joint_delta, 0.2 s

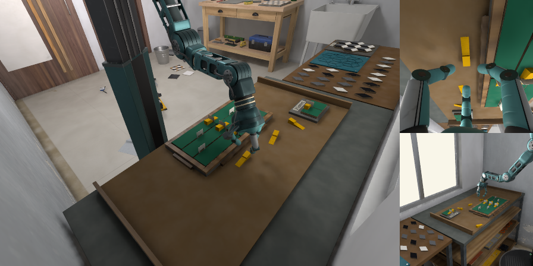R joints 38 31 60 -8 -56 -150, 506 -310 80, 10 16 -98, -47 87 10, 52, tips 0 -34 152, 30 17 153, -30 17 153. Torso joints 785. Base. Camera 521 -842 563, -26 72 -64, 96 28 -7

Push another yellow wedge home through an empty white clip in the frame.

R506510435526559455490t500504501i495497500m504497500 B500500500
